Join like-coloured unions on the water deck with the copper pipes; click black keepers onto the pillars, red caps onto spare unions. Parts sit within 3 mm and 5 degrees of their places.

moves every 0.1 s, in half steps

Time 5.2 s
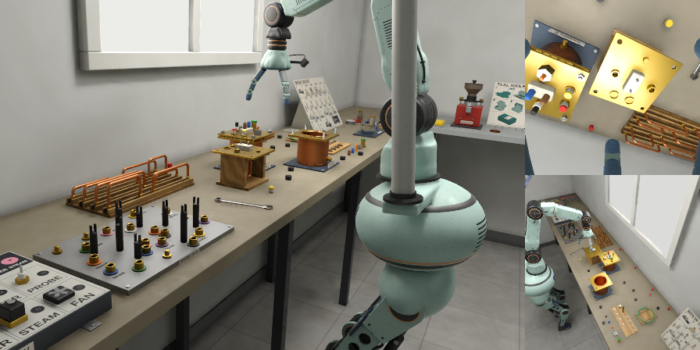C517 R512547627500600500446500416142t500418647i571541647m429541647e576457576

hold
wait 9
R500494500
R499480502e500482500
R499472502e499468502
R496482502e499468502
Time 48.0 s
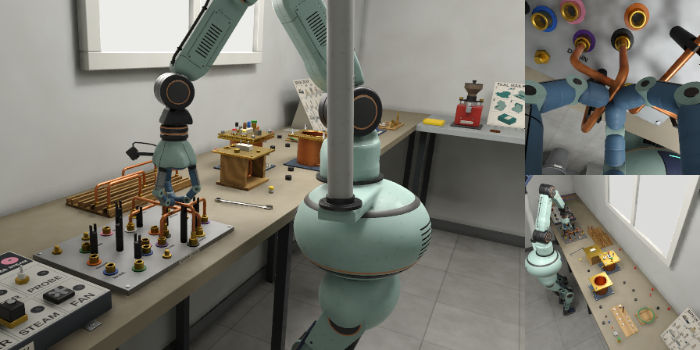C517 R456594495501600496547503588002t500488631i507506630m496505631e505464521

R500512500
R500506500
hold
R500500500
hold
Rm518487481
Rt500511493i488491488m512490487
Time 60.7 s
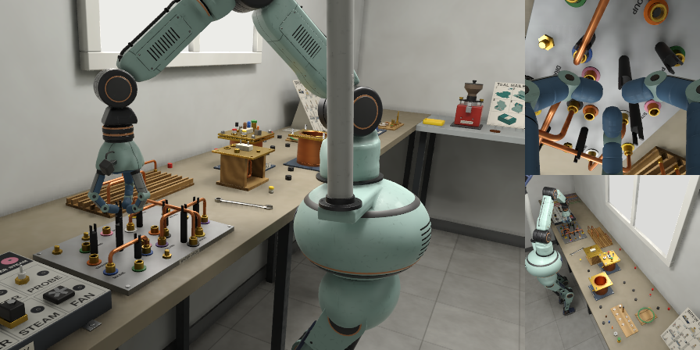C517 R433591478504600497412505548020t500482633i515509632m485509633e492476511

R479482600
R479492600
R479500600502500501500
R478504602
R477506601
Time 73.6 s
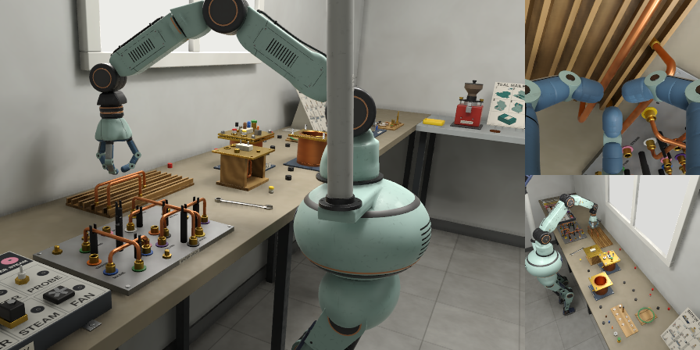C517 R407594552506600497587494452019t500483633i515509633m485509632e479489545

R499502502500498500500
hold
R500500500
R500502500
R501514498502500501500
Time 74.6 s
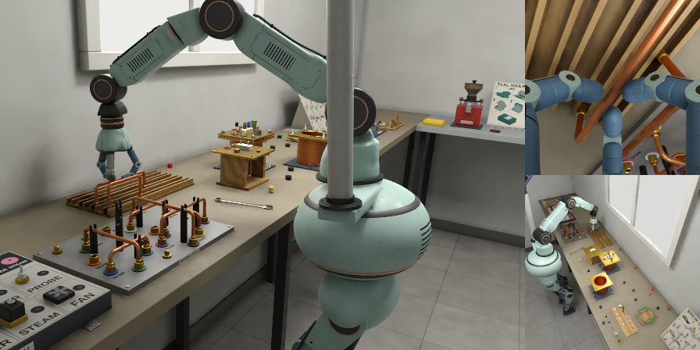C517 R407600552506600498588494453019t500483633i515509633m485509632e477492545

hold
Rt500505500i495497500m504498500
hold
Rt500505500m504498500
Rt500499500i495497500m504497500
Ri495497499m504497500
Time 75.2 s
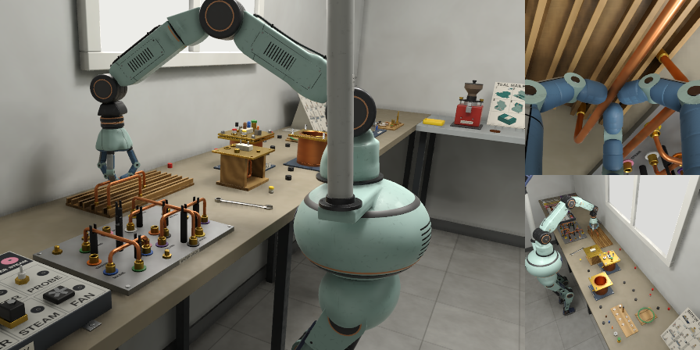C517 R407600552505600498588494453011t500485633i510507634m489507633e477492545

Ri495496499m505497500
Ri495496499m505497499
Ri495497499m505497499
Rt500504497i496497496m504497496
Rt500511493i488492488m512493489
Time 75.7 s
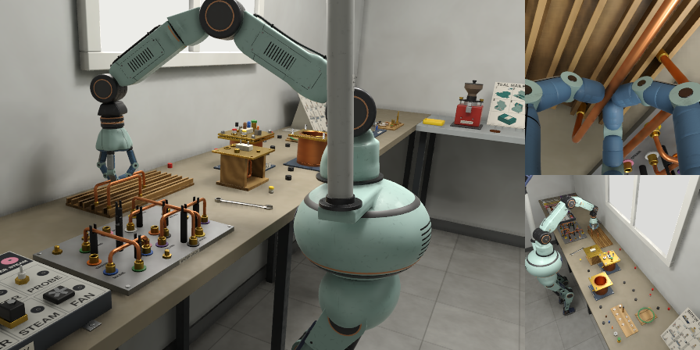C517 R407600552505600498588494453005t500484633i506504633m493504633e477492545

Rt500517488i481489479m519489480
Rt500518487i479488478m520488479
R500494500
R501472498500502500500
R502450497500506500500
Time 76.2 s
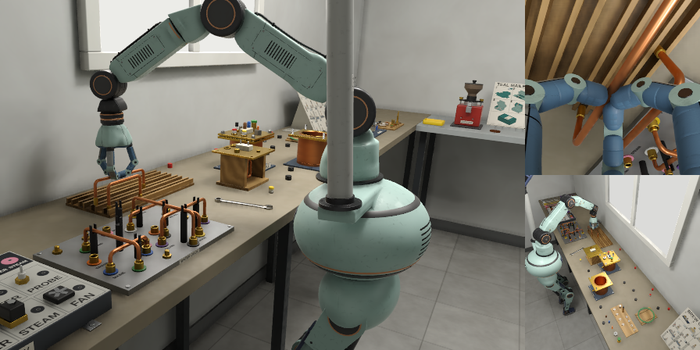C517 R407596552505600498587494452002t500487631i505504631m495504631e478491545

R506452485502520501500
R510464471502536501500
R516474460503554499500
R520478453504566501500
R521480449504568501500
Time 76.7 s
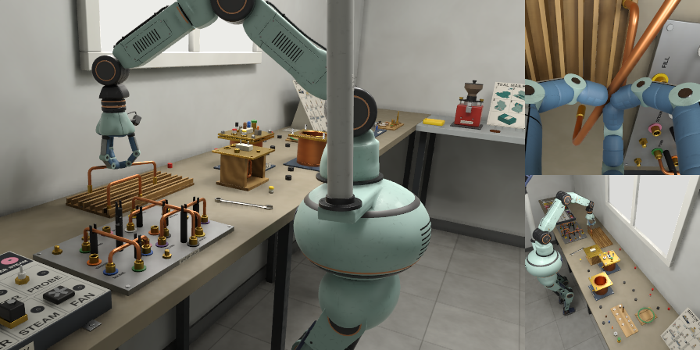C517 R411588542503600499557497418002t500487632i505504631m495504631e483483541

R522480447504570501500
R520478446504572501500
R520478446502572501500
R522480447502572501500
R522480447502572501500
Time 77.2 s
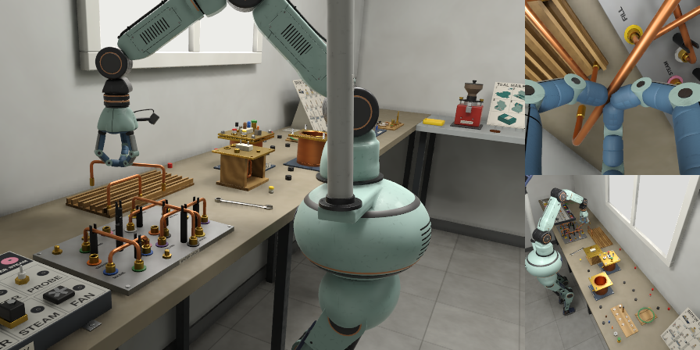C517 R417582528501600500493500400002t500487632i505504631m495504631e489475534

R522480447502572501500
R522482447502572501500
R519482448501572503500
R519484448501572503500
R522488447501572503500
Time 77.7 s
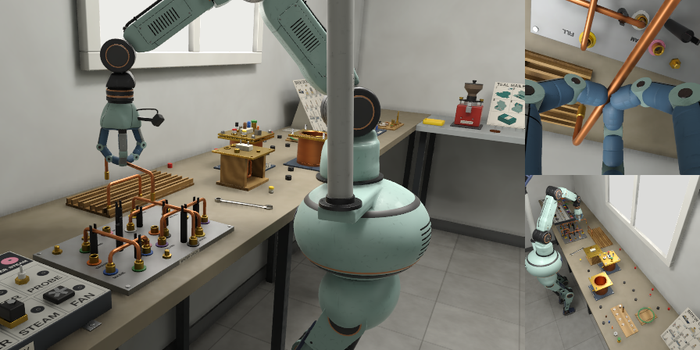C517 R422577513499600501432500427002t500487632i505504631m495504631e495470528

R522492447501572503500
R521498449501572503500
R521504449499572502500
R522512447498572503500
R522518447499570504500
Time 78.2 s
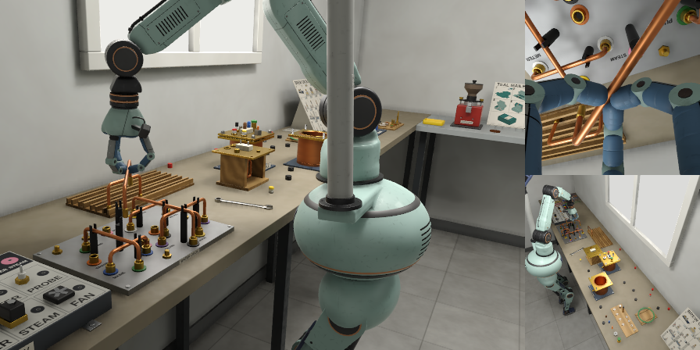C517 R428579498497600502401497486002t500487632i505504631m495504631e498469522

R522524447498572503500
R520528450498570503500
R519534455498566503500
R518542459498556503500
R511548474499534502500
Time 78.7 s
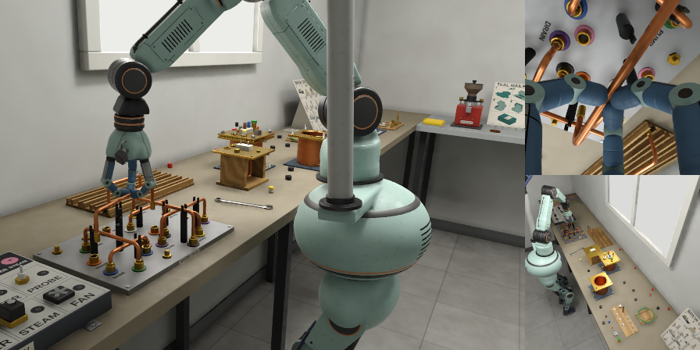C517 R433588486495600503410494543002t500487632i505504631m495504631e497471515

R505548489499516502500
R502530497499506502500
hold
R500500500500500500500
hold
hold
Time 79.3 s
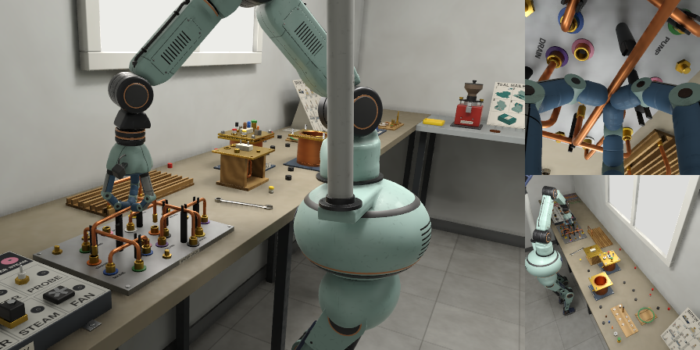C517 R433594485495600503412494547002t500487632i505504631m495504631e494474513

R499500502496500499500
R499500502491500499500
R499500502490500500500
R499502502493502500500
R500506500496500499500
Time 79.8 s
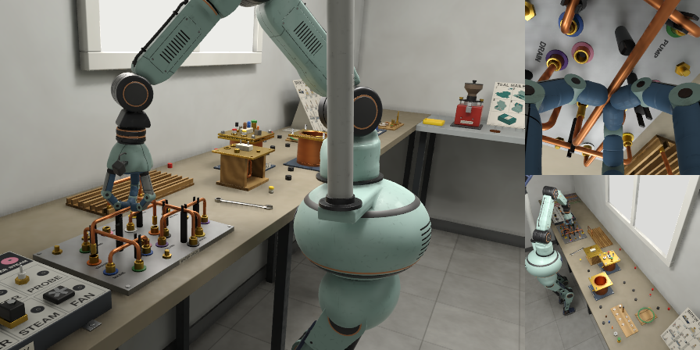C517 R433594485496600497412498548002t500487632i505504631m495504631e494474515

R500512500
R500516500
R500518500
R500518500
R500512500
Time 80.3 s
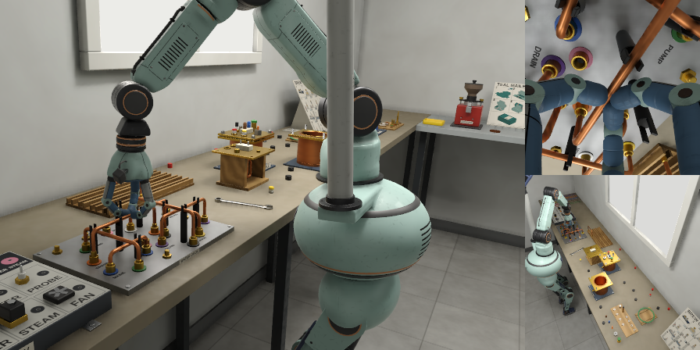C517 R433599485496600497412498547002t500487631i505504631m495504631e492476514

R500506500
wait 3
R500500500t500515490i482489482m518489483
Rt500508495i492495492m508495492
Rt500499499i505502499m495502499
Rt500496501i510505501m490505501
Rt500496501m491504502
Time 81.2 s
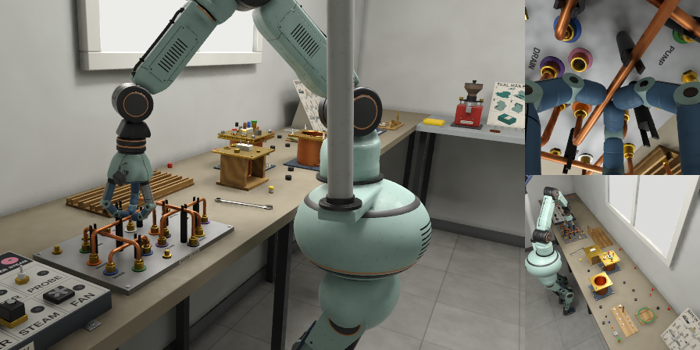C517 R433599485496600497412498547006t500485632i507505631m493505630e492476514

Rt500497501i507503502m493503502
Rm497501501
Ri501500500
Rt500501500
Rt500501500
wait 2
R499476502
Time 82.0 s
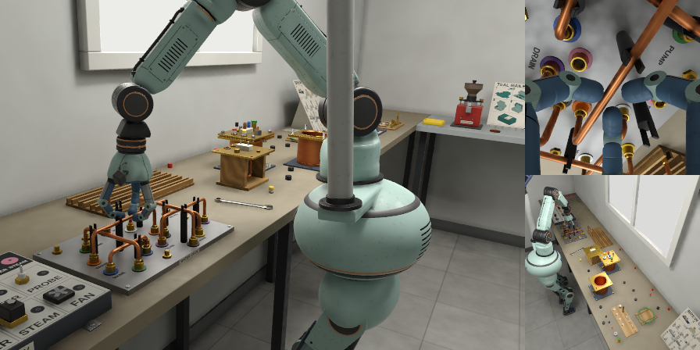C517 R433599485495600497412498547019t500483633i515509632m485509632e492476514

R497454508
R489456526
R481468545503502499500
R471478567
R465484583503500499500
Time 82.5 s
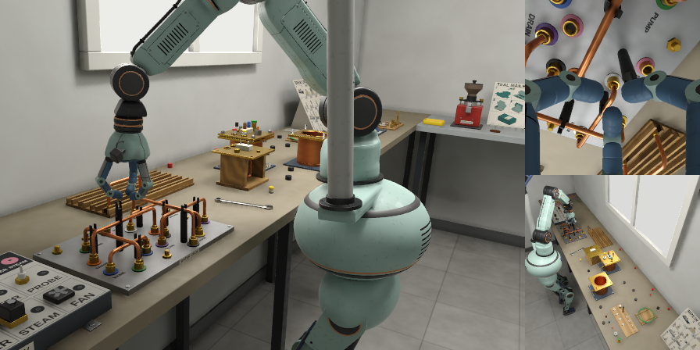C517 R430590492495600497412497548019t500483633i515508632m485509632e495472520

R465490590503500499500
R463496591504500501500
R465504590504500501500
R463506589504500501500
R463506591504500501500
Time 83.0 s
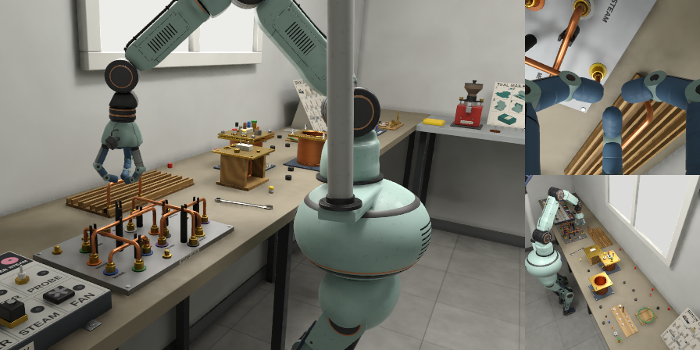C517 R420589517496600500412496548019t500483633i515508632m485509632e491474530

R465506590504500501500
R468506582
R472504568503500502500
R481508545
R490510525
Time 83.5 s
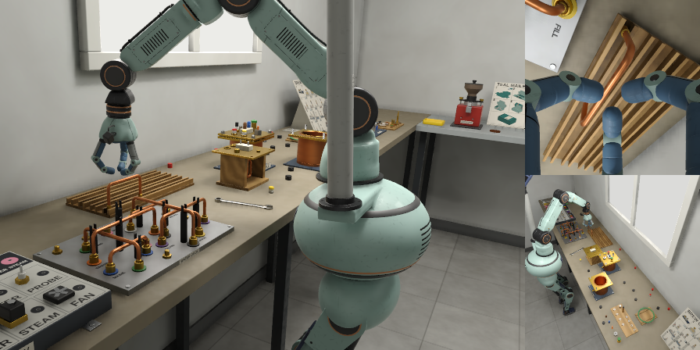C517 R411590540495600503412494548019t500483633i515508632m485509632e486479538

R496508509
hold
hold
R500500500
R500502500
R501512498
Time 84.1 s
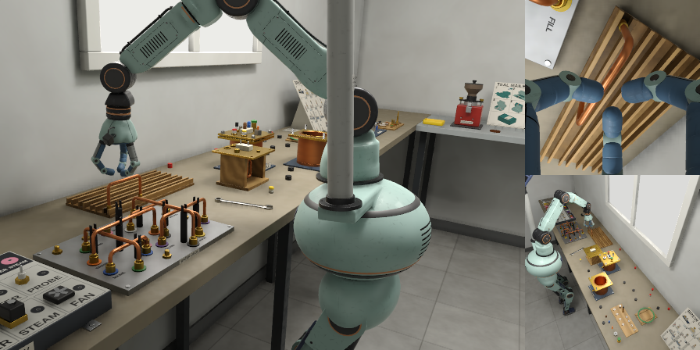C517 R411592541495600503412494548019t500483633i515508632m485509632e485480539

R501524496
R499526497
R500520500
R500512500
R500504500
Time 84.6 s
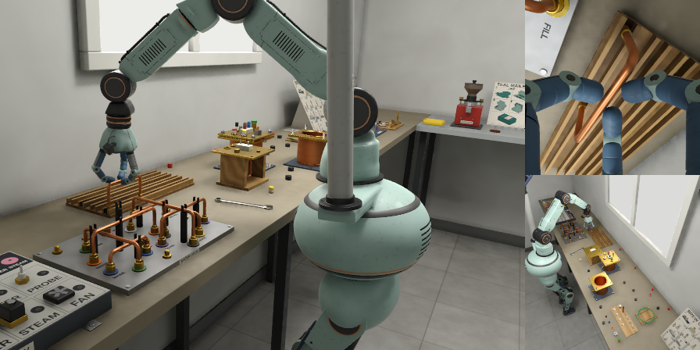C517 R411597541495600503412494548019t500483633i515508632m485509632e483482539

hold
hold
Rt500505500i496498500m504498500
hold
Rt500505500i496498500m504498500
Rt500500499i496497500m504497500
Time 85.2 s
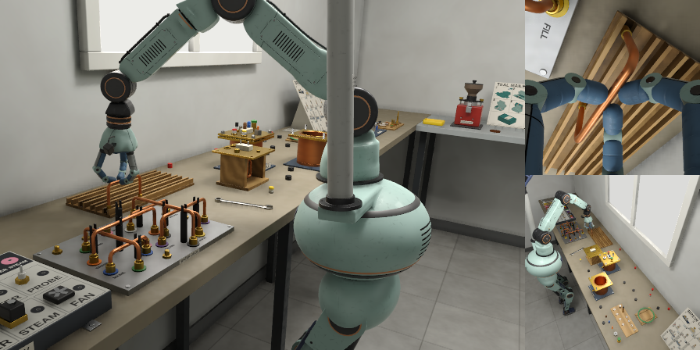C517 R411597541495600503412494548012t500487633i512507633m488507633e483482539

Rt500499499i496497500m504497500
Ri495497499m505497499
Ri495497499m505497499
Ri495497500m505497500
Ri496497500m504497500
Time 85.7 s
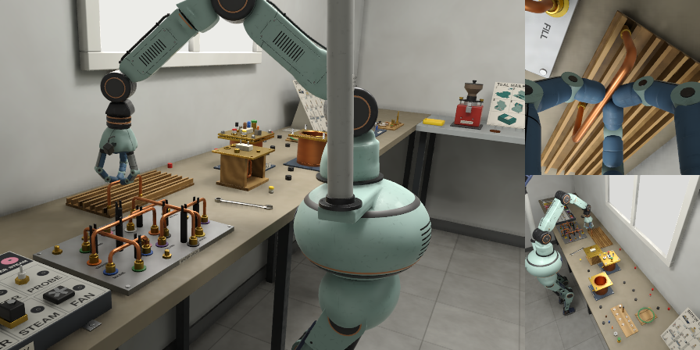C517 R411597541495600503412494548006t500484633i507504634m493505634e483482539

Rt500507495i492495493m507495493
Rt500514491i485491484m515491484
Rt500519486i479488476m521488476
R500486500i480489478m520488478
R501460498t500517488i480487479m520487479
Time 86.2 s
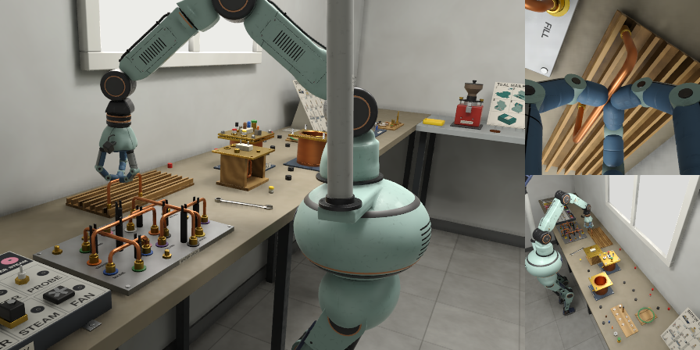C517 R411595541495600503412494548002t500487631i505504632m495504632e484482539

R505450489500490500500
R511460474501478498500
R517470454499462497500
R524472437499446497500
R531470424499436497500
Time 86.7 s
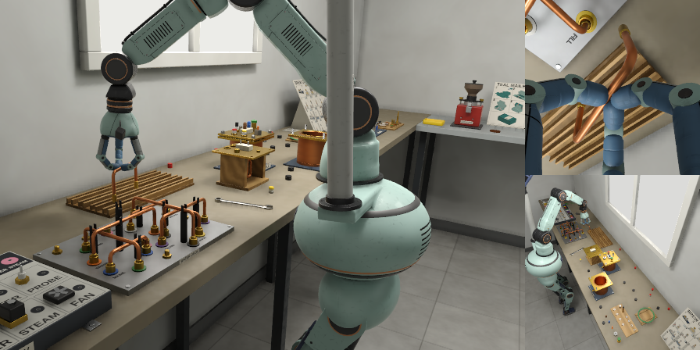C517 R415586531495600502402495522002t500487631i505504632m495504632e490475535

R531466420499432497500
R531462420498432499500
R531458420498434499500
R531464420498432499500
R530482421498432499500
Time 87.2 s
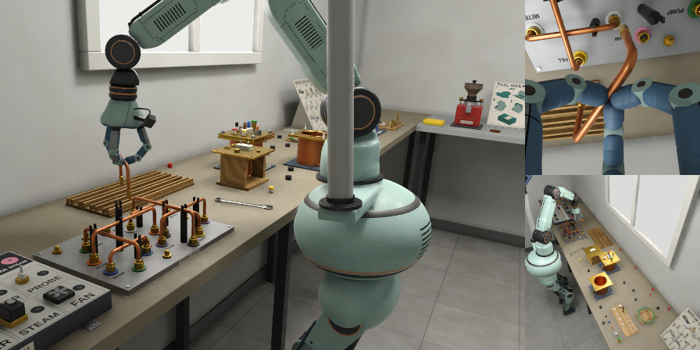C517 R424575507496600498412495453002t500487631i505504632m495504632e498468527

R530500421498434499500
R530518421498434499500
R529536430498440499500
R524550444497452501500
R516556463497468501500
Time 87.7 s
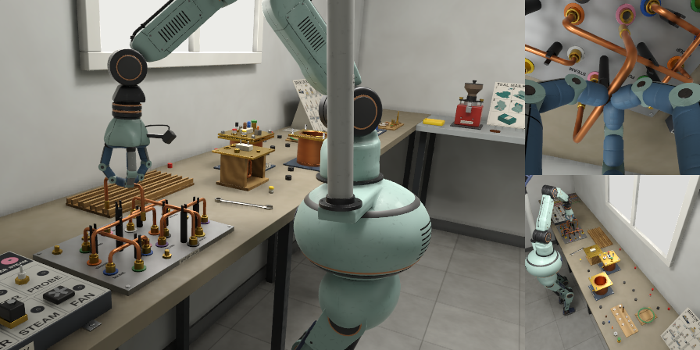C517 R432584488497600496449495414002t500487631i505504632m495504632e498469519

R507554483499484502500
R503540495
R501518498
hold
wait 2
R502502501
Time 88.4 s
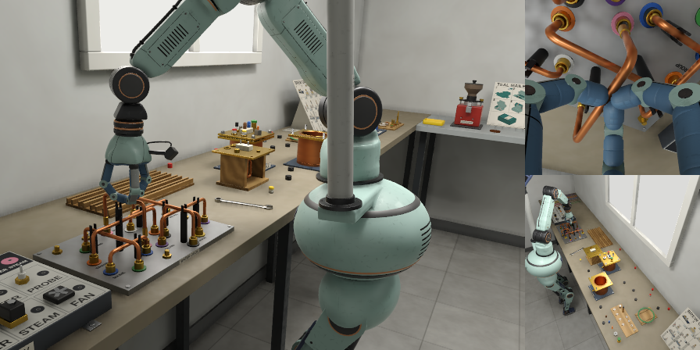C517 R432591486497600495453494412002t500487631i505504632m495504632e495472516

R503504499499500502500
R501506498
R500508500
R500514500
R500516500
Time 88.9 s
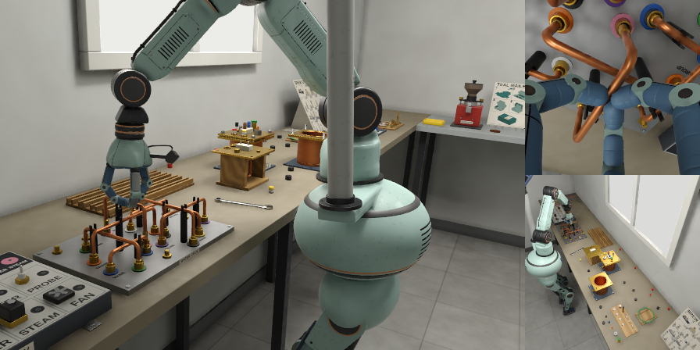C517 R433593486496600495453494412002t500487631i505504632m495504632e494473516

R500516500
R500512500
R500506500
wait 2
Ri480487479
Rt500512492i486491486m514491486
Rt500503498i499498496m501498496
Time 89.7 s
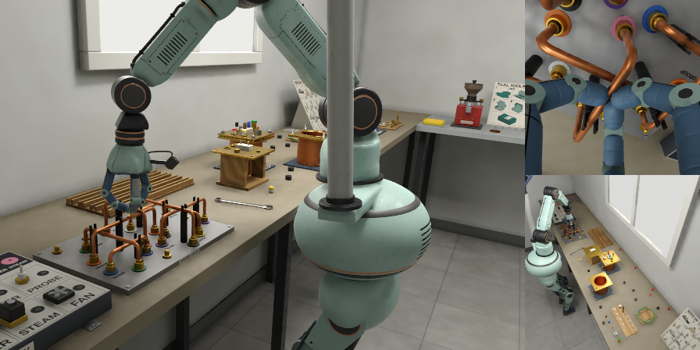C517 R433596486496600495453494412002t500487632i505504632m495505632e493474516

Rt500496501i509504500m491504500
Rt500495501i510504501m490504501
R500500500t500495501m491503502
hold
Rt500499500
Rt500501500
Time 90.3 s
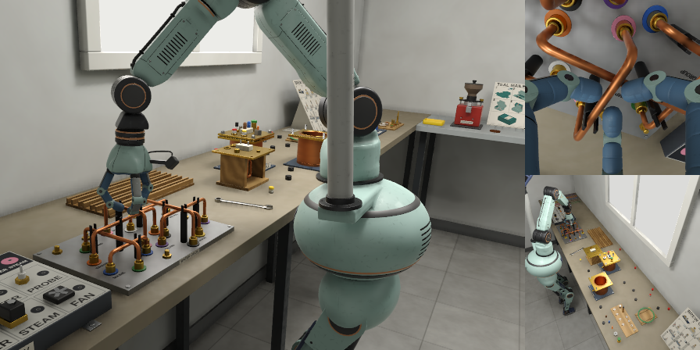C517 R433596486496600495453494412020t500482633i515509633m484509633e493474516

hold
hold
R502478501500502500500
R504456505
R512460518500504500500
R522476535501506498500
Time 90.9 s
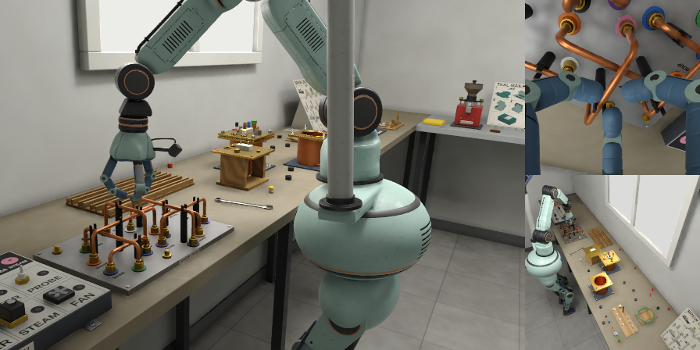C517 R434589488496600495451494413019t500483633i515509633m484509633e497470518

R534486553503510495500
R542490566505514496500
R546492573505516496500
R546492573506514495500
R538494558505512496500
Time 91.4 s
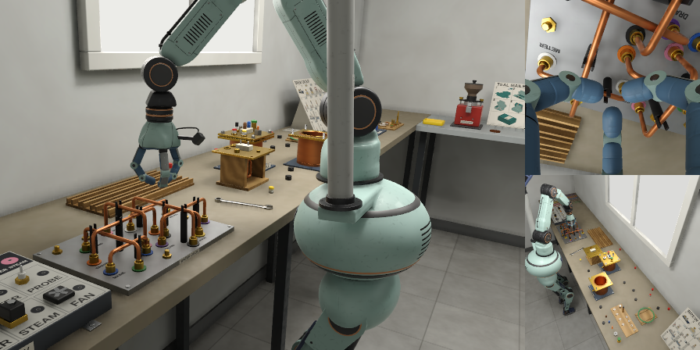C517 R446586507499600499440499420019t500483633i515509633m484509633e505463526

R526494540504508498500
R514496522
R504500508501502498500
hold
R498500499
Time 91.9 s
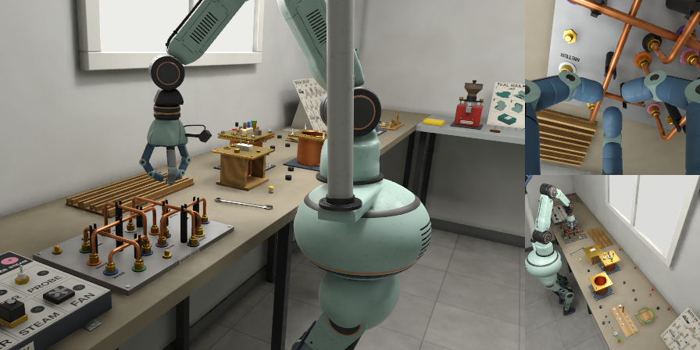C517 R449585512500600500437500422019t500483633i515509633m484509633e508461528

hold
Rt500492506i506504506m494504506
Rt500475514i523514515m477514515
Rt500454516i540523516m460523516
Rt500447508i547527507m453527507
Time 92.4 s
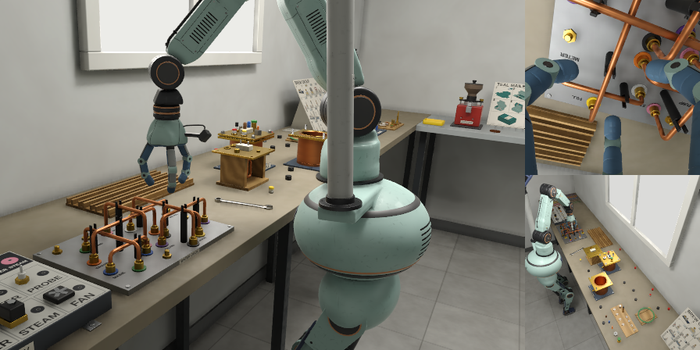C517 R449585512500600500437500422067t500458647i536521647m464521647e508462528

Rt500461500i532519500m468518500
Rt500479496i519511496m481511496
Rt500492498
Ri504502499
hold
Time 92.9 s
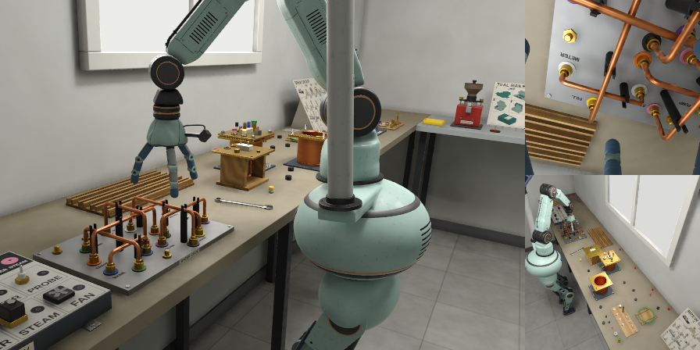C517 R449585512500600500437500422142t500418647i571541647m430541647e508462528

hold
R518496527500506500500t500510500i491495500m509495500
R537490555500510500500t500512500i490494500m511494500
R551486577500514500500t500511500i491495500m510494500
R557484586500518500500t500508499i491495499m509494499
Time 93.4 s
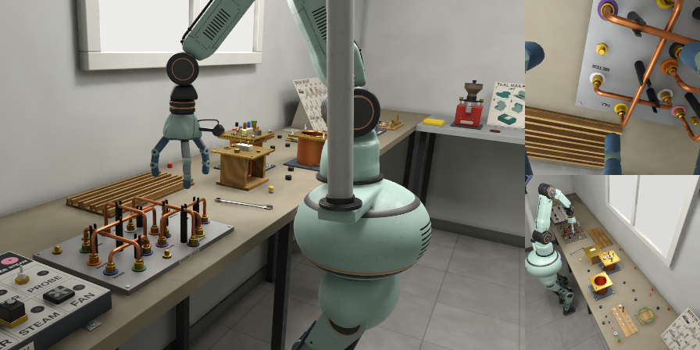C517 R456584522500600500432500427125t500429647i561535647m440535647e514458533

R559484590500520500500t500506500i491495500m510494500
R560484593501520498500t500505500i491494500m510494500
R561486591501518498500t500506500i490494500m511494500
R561486591503518499500t500507500i490494500m511494500
R559484590503518499500t500508500i490494500m511494500
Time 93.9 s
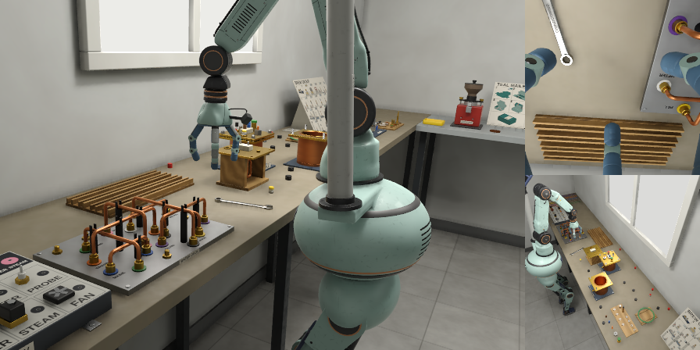C517 R474579549500600500419499441093t500440647i546526647m456525646e530452540

R559484590501518498500t500509500i490494500m511494500
R560484593501520498500t500509500i490494500m510494500
R558484591501520498500t500509500i489494500m510494500
R559486590502518497500t500508500i489494500m510494500
R560486593504518498500t500511500i489494500m510494500
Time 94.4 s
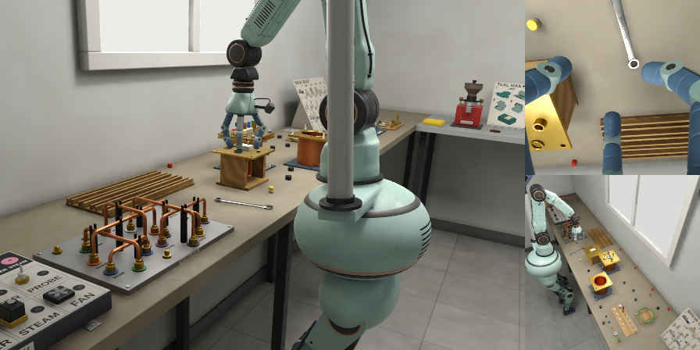C517 R489575571500600499411500455064t500452647i532518647m470517647e540450542

R560484593503518499500t500512500i490494500m506497500
R560482593501518498500t500512500i495497500m504498500
R557474590501520498500t500513500i496498500m504498500
R556466588501518498500t500504499i498499499m502499499
R553458585501516498500t500507498i488493496m512493496
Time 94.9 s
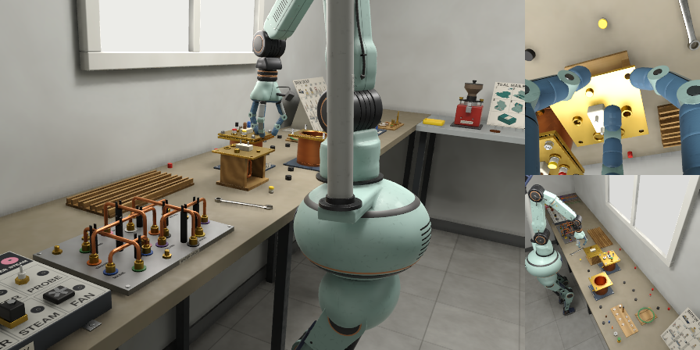C517 R507568598499600499404499472039t500469646i522513647m478513646e543450543

R552462582501516498500t500505500i499499500m501499500
R552490582502518497500t500508498i492496497m507496497
R551522581502516497500t500502501i504503502m496503502
R547552576503514499500i504502501
R544574567503514499500m495503502
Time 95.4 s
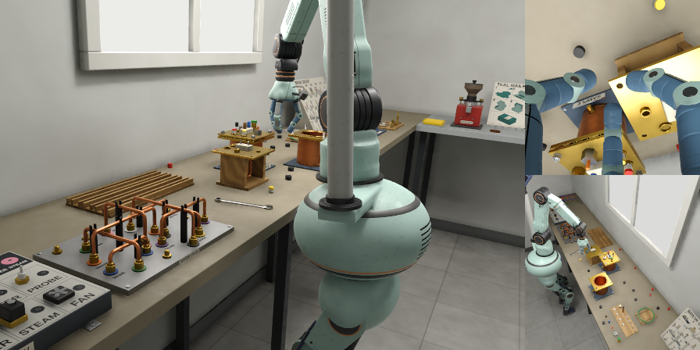C517 R519570618500600500401500486030t500475646i519511646m481511646e541452555

R539584559501512498500
R535588556501510498500
R529590549503510499500
R524592539503508499500
R516580523
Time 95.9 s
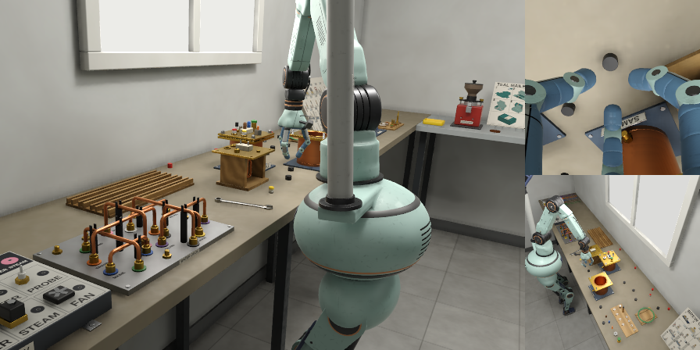C517 R529596632500600500400500496034t500475647i522512646m478513646e537462579

R506562512500502500500
R502534504
R500512500
hold
hold
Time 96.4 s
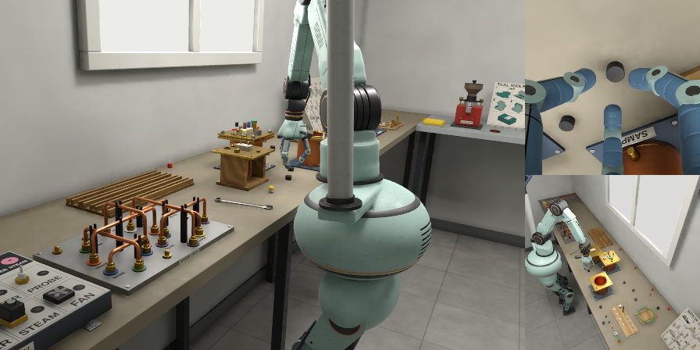C517 R529602633500600500400500496034t500475647i522512646m478513646e536467586

hold
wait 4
R496518502
R492536504500502500500
R495540504
R499536502
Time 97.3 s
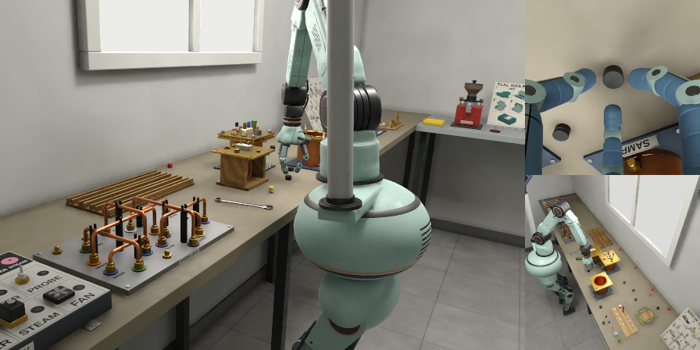C517 R528608633500600500400500497034t500475647i522512646m478513646e534471590

R500528500
R501520498
R500512500
R500504500
hold
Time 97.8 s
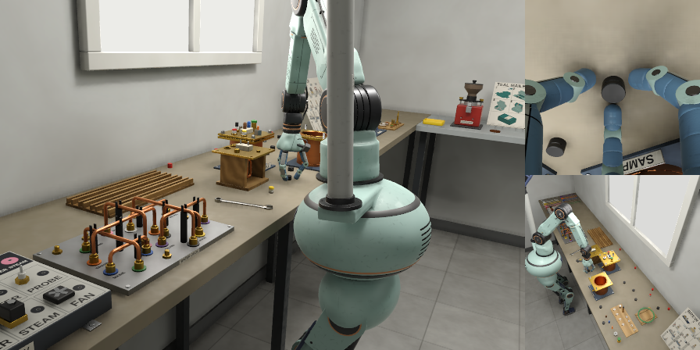C517 R528613633500600500400500497034t500475647i522512646m478513646e533474594

hold
Rt500505500i495497500m505497500
Ri491495500m509495500
Rt500505500i496498500m504497500
Rt500505500i495498500m504497500
Rt500505500i497499500m503498500
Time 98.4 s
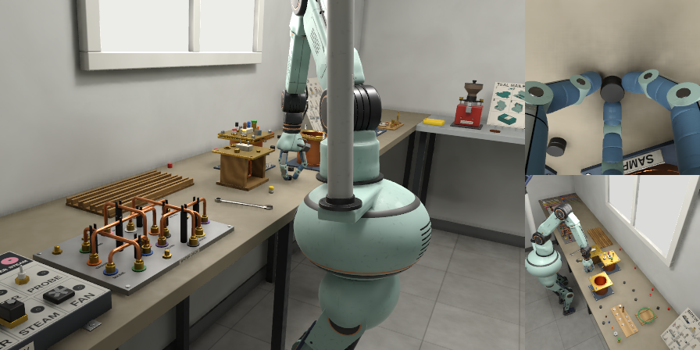C517 R528613633500600500400500497022t500481647i516509647m484509647e533473594

Rt500502499i496498499m504498499
Rt500504497i492495496m508496496
Rt500504497
Ri493496496
R500494500
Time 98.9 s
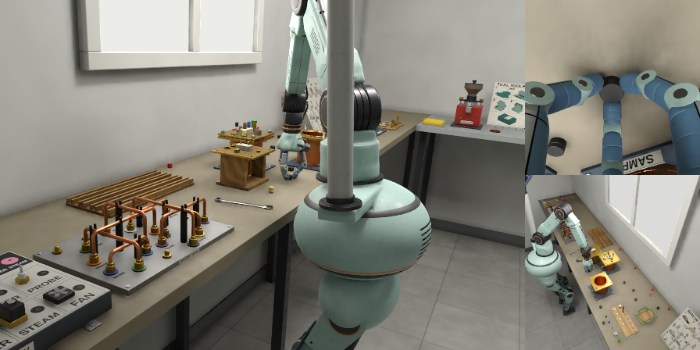C517 R528613633500600500400500497018t500482646i514508646m486508646e533473594

R500484500
R500462500i493497497
R498438499
R496422492
R490416486500498500500
